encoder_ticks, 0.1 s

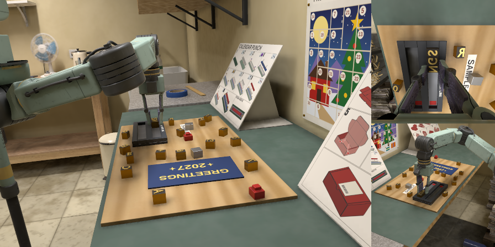R joints 36 102 -79 118 -74 94 -6, 603 176 907, -1 0 -100, 100 0 -1, 25. Torso joints 618. Camera 584 -831 1177, 12 95 -28, 99 -14 -7
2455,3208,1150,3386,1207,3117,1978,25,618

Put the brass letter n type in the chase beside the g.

2455,3209,1150,3388,1205,3117,1979,35,618
